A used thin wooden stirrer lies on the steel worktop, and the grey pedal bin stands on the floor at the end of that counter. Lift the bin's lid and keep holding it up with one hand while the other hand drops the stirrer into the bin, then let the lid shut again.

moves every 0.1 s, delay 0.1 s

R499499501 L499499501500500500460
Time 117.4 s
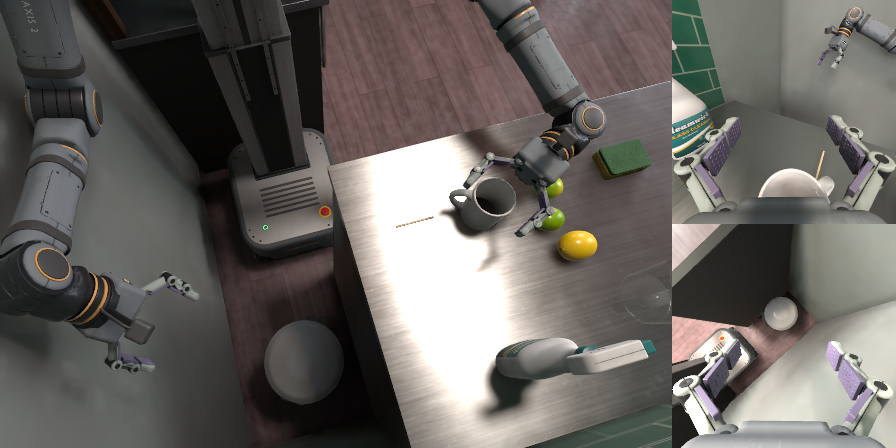C572 R437667259539590481453502412106e394643344 L567665308427507432431495573106e561632407

L497498502502502496460
L493497503505505490460
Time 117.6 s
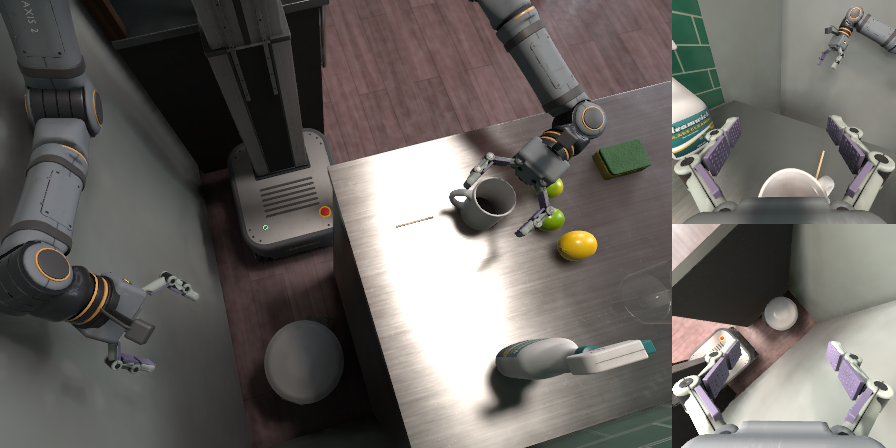C572 R437667259539590481453502412106e394643344 L567665308427507432431495573104e561632407

L487499504508509483460
L481504504511512477460
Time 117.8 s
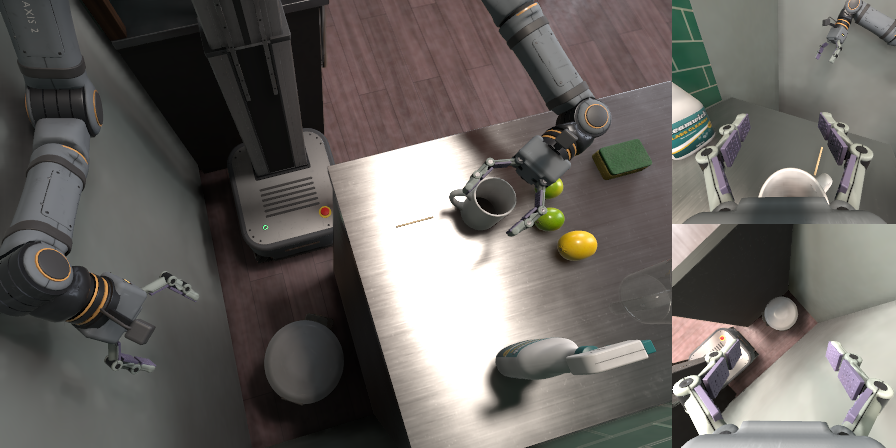C572 R437667259539590481453502412106e394643344 L566665309426515435434497575082e562631408

L475512504513514473460
L471521503513515471461
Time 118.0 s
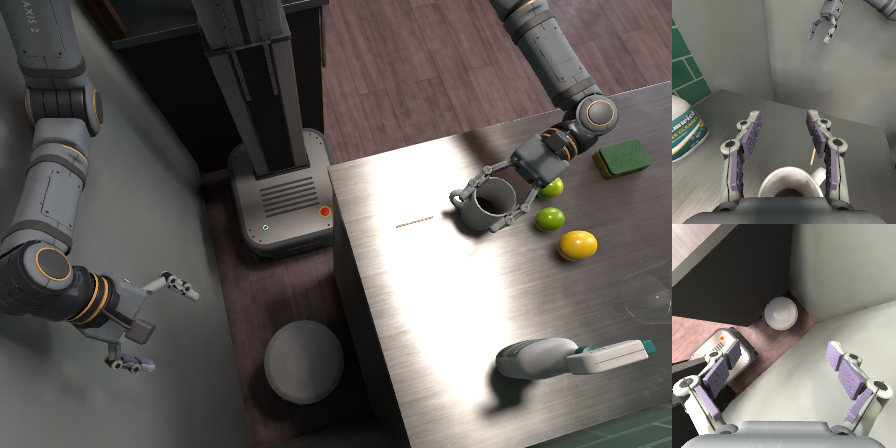C572 R437667259539590481453502412106e394643344 L563665309424526440438500579060e564630410

L470527504513515471500
L471529505513515471500
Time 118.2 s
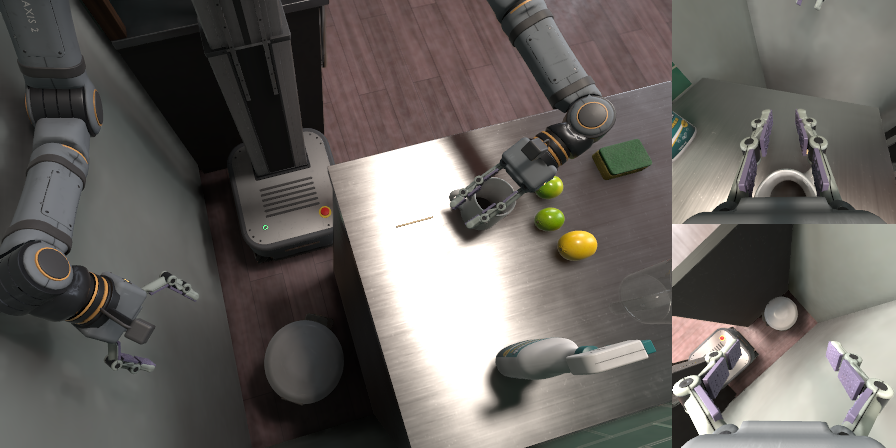C572 R437667259539590481453502412106e394643344 L557670310426549453448504586024e563630409

L473528507513514471500
L475526507512513471500
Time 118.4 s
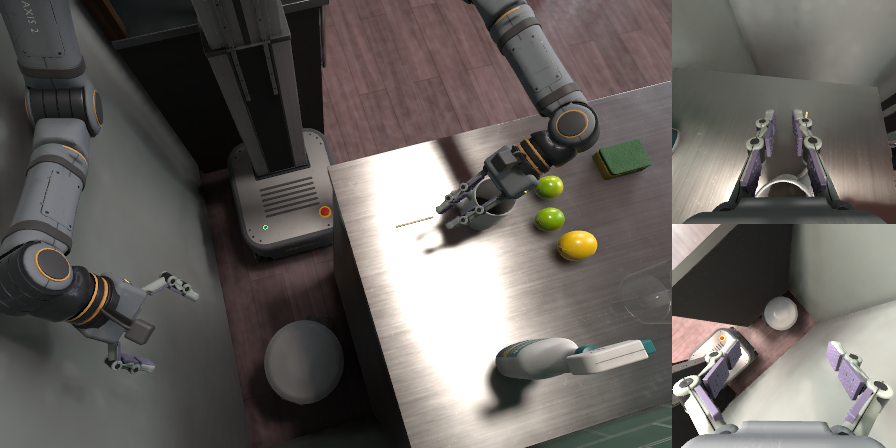C572 R437667259539590481453502412106e394643344 L551676310433565464457505590021e560633407

L477525507511512472500
L479527507511511474500
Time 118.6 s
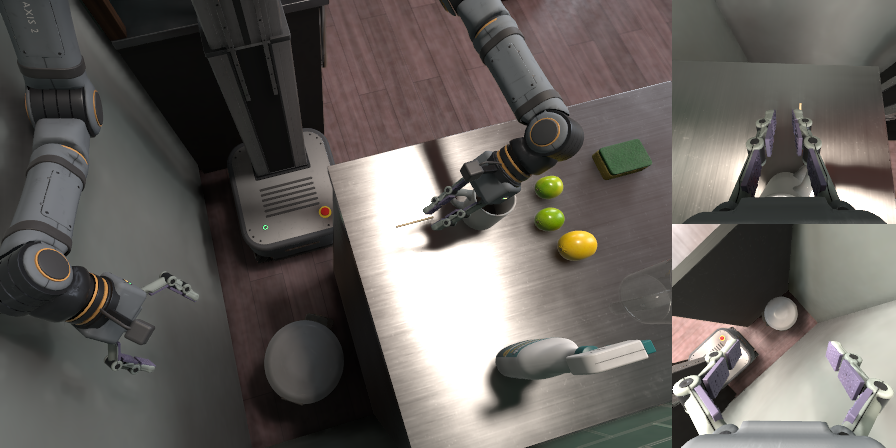C572 R437667259539590481453502412106e394643344 L547681311443578475466506594021e555637404

L481528507510509476500
L484527508509508479500
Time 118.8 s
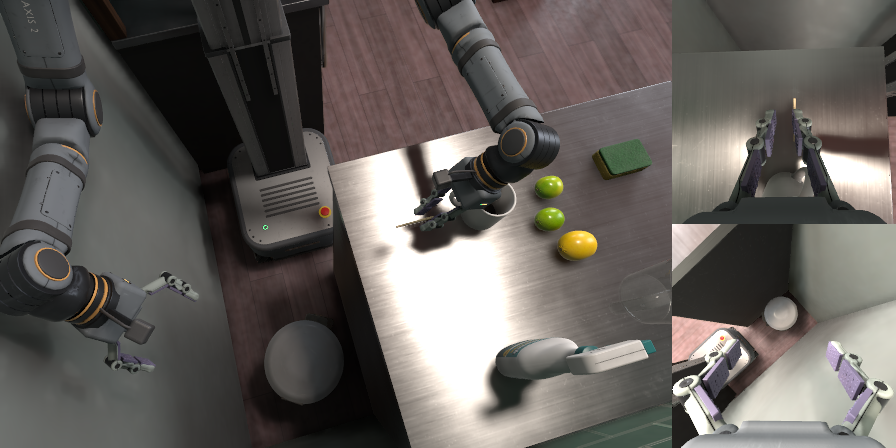C572 R437667259539590481453502412106e394643344 L543686313455588484473504596021e548641401

L487523508507506483500
L491519508505505488500
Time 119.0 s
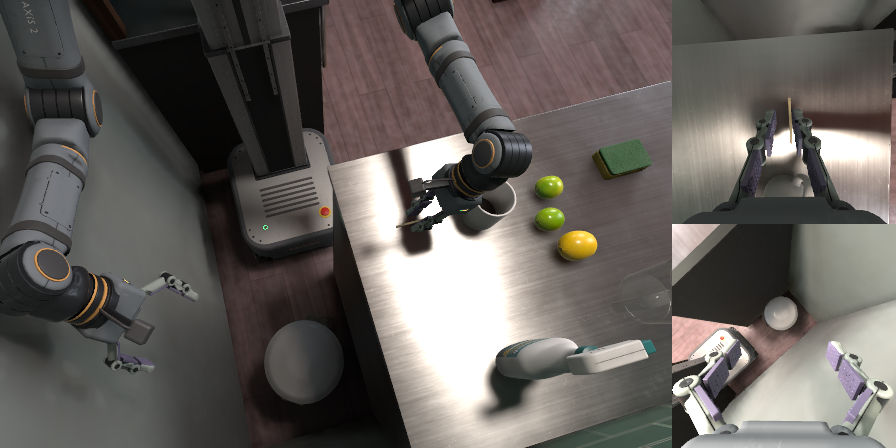C572 R437667259539590481453502412106e394643344 L540691314466594490478502598021e540645398

L494512506503503492500
hold
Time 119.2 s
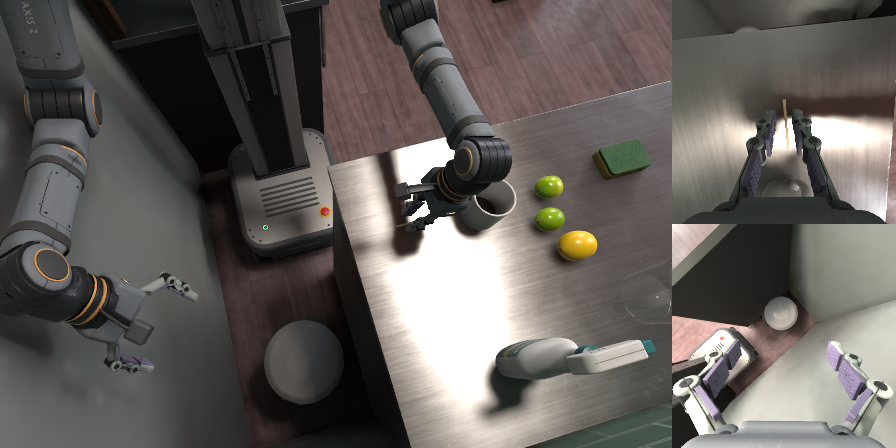C572 R437667259539590481453502412106e394643344 L538694315472596494481501598021e534647397

hold
hold
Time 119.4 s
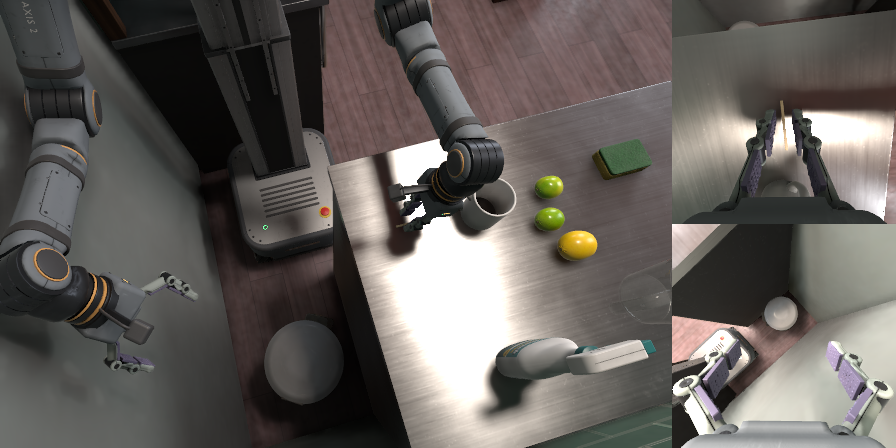C572 R437667259539590481453502412106e394643344 L538695315475597495482500598021e531648397

hold
R500499501
hold
L500498502
hold
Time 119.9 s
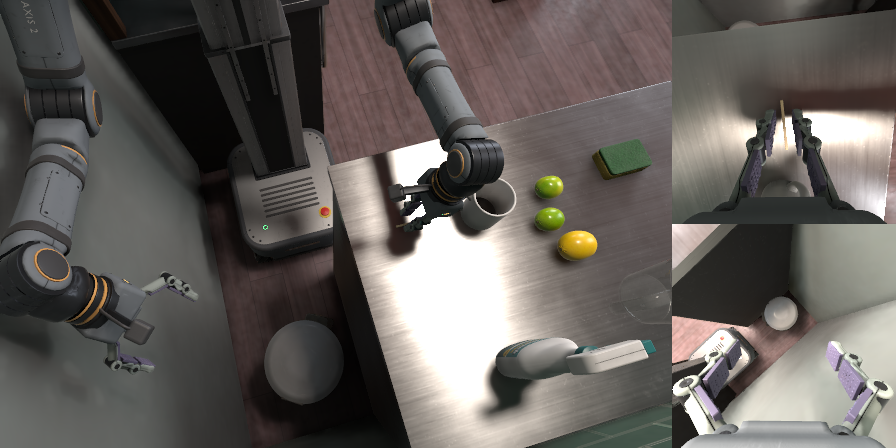C572 R437667259539590481453502412106e394643344 L538695315475597495482500598021e531648396

hold
hold
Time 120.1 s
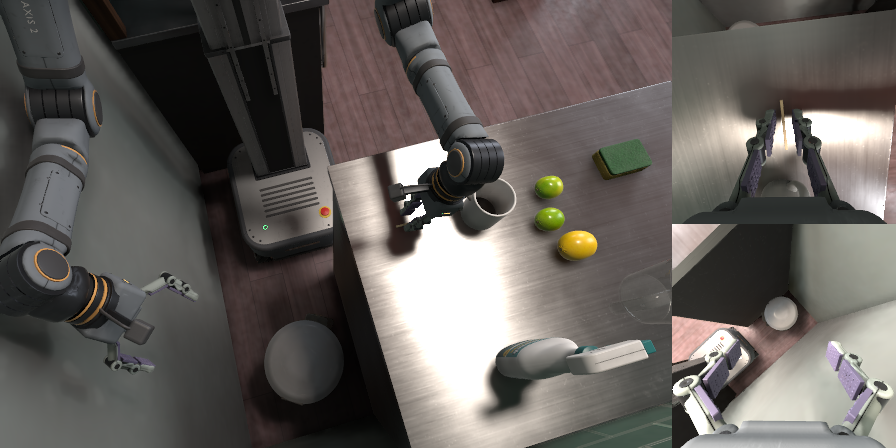C572 R437667259539590481453502412106e394643344 L538695315475597495482500598021e531648397

L500500501
L501502500500501500500
L502503499
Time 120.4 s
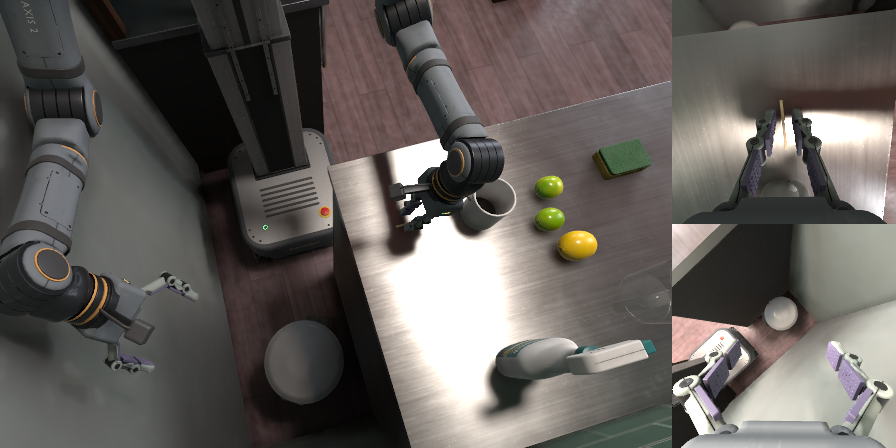C572 R437667259539590481453502412106e394643344 L538695315475597495482500598021e531648397

L501504499501501500500
L501505500
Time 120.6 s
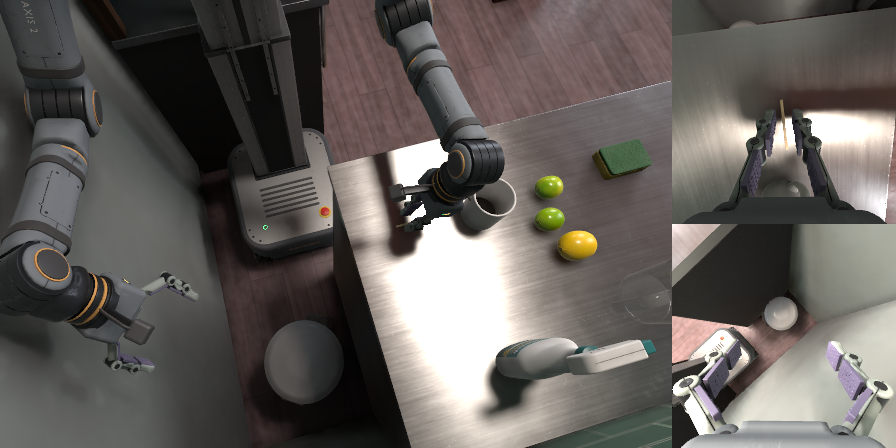C572 R437667259539590481453502412106e394643344 L538696315474597495482500598021e531648396

L500505501
L500505501
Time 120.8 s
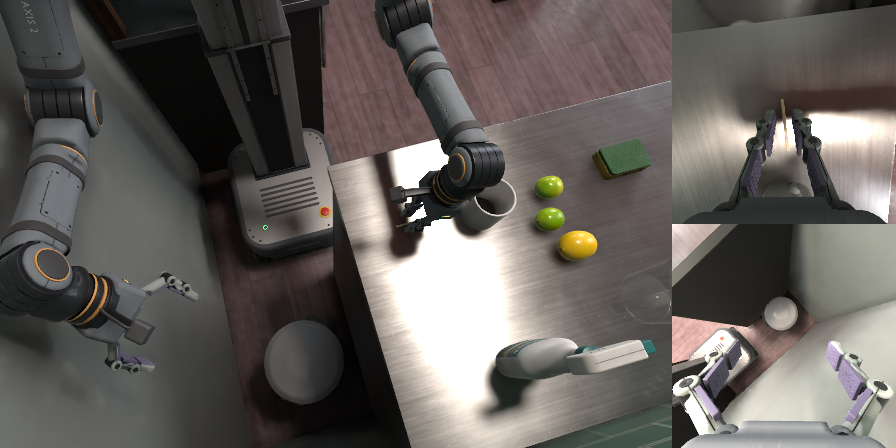C572 R437667259539590481453502412106e394643344 L539697315474597496483499598021e531648395

L499505501
L500506502
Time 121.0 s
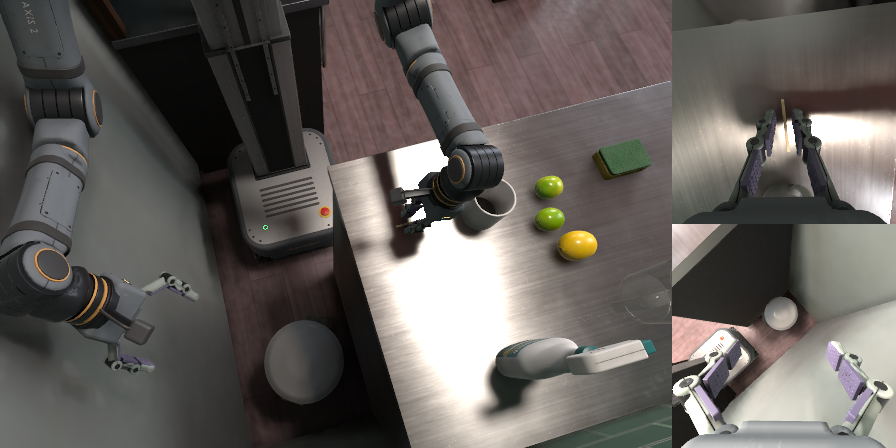C572 R437667259539590481453502412106e394643344 L539698315474597496483499598021e531648395

L500505501
L500499501
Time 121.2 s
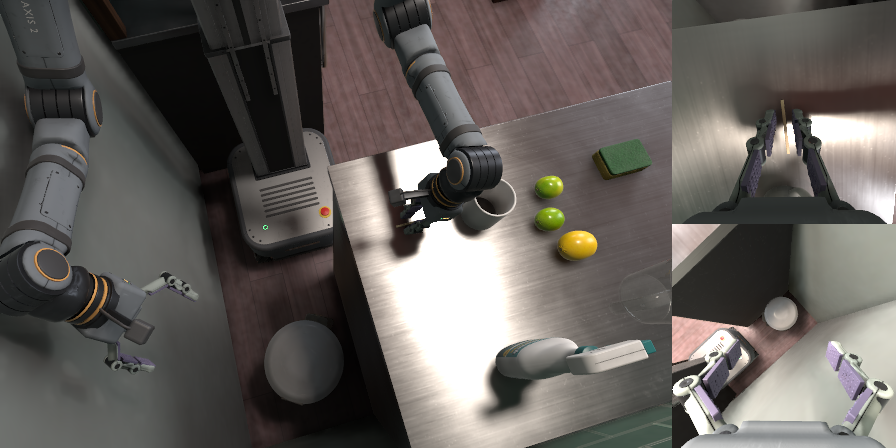C572 R437667259539590481453502412106e394643344 L539699315474597496483499598021e531648395

hold
hold
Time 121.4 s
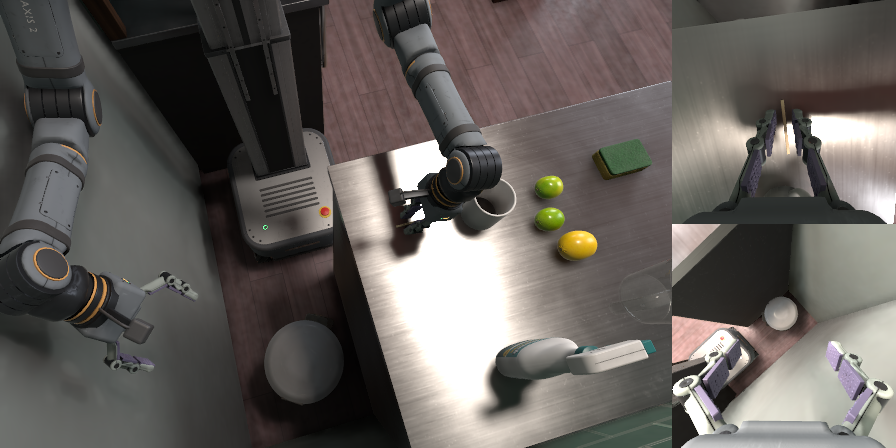C572 R437667259539590481453502412106e394643344 L539699315475597496483500598021e531648395

hold
hold
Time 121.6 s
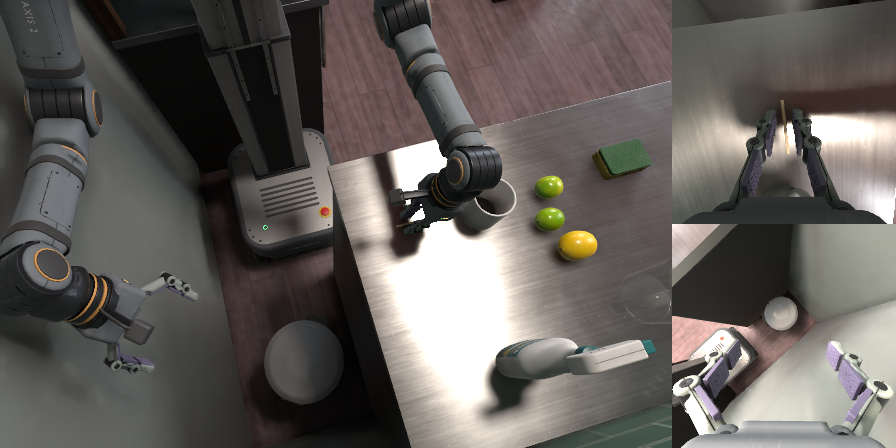C572 R437667259539590481453502412106e394643344 L539699315474597496483499598021e531648395

hold
L500499501500500500478
hold
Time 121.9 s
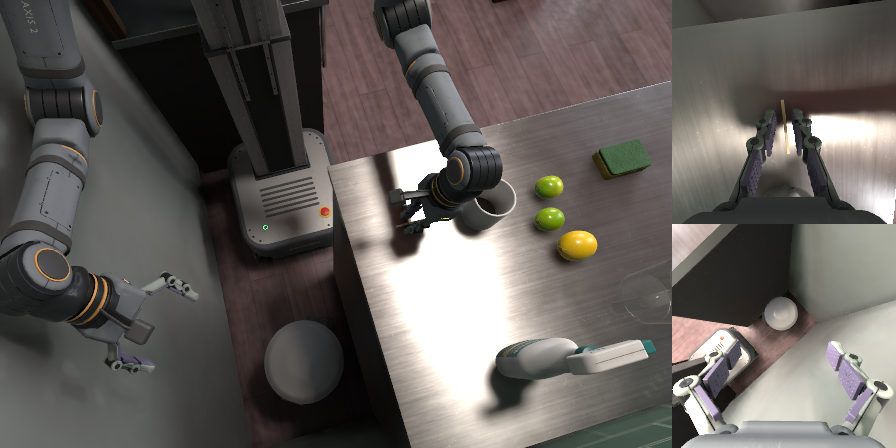C572 R437667259539590481453502412106e394643344 L539699315474597496483499598021e531648395

L500500501
hold
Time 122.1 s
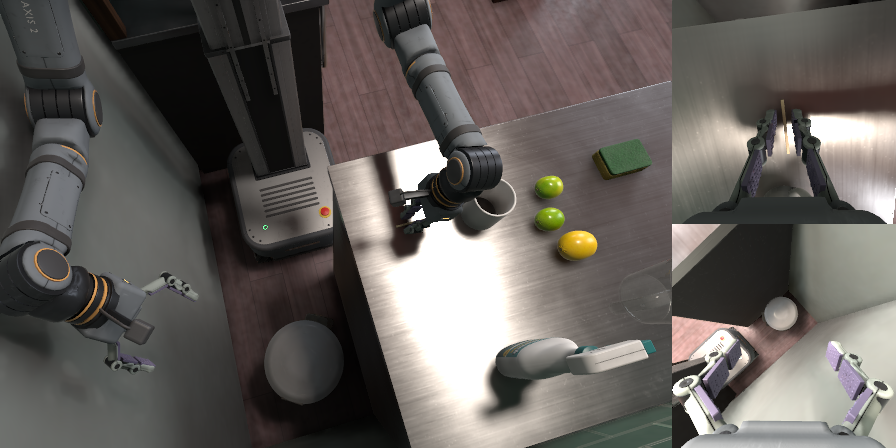C572 R437667259539590481453502412106e394643344 L539699315474597496483499598016e531648395

hold
hold
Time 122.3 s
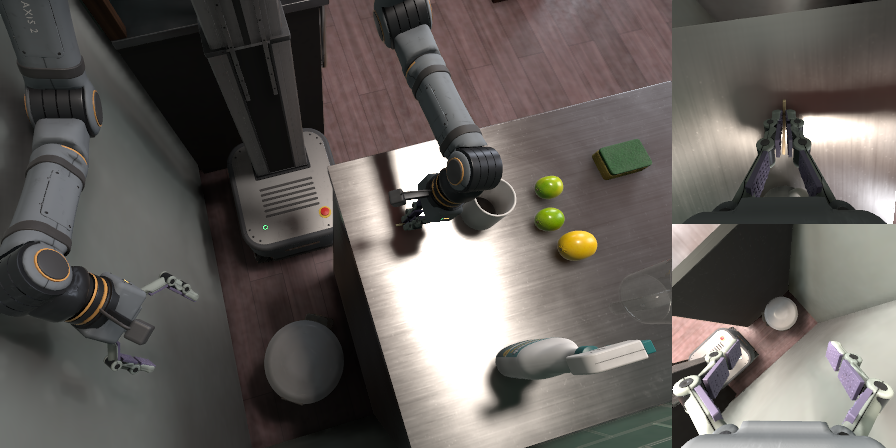C572 R437667259539590481453502412106e394643344 L539699315474597496483499598004e531648395

hold
hold
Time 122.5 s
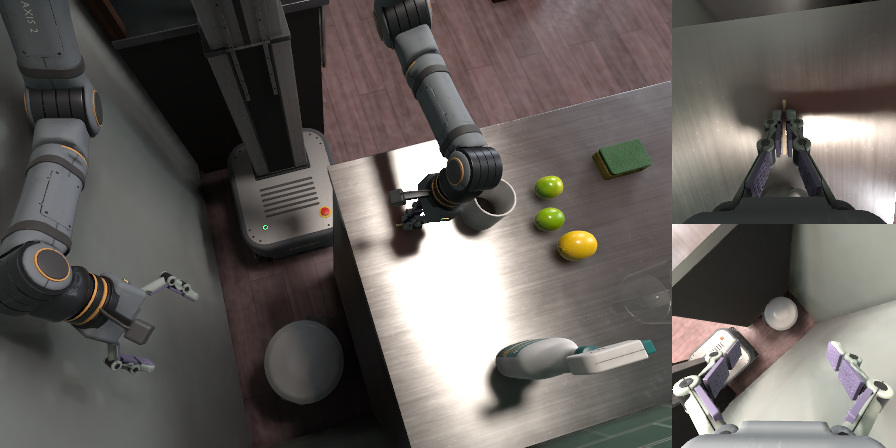C572 R437667259539590481453502412106e394643344 L539699315474597496483499598003e531648395

R508508502494496499460 L497490501499500501500
R517517504487492498460 L494481500497500503500
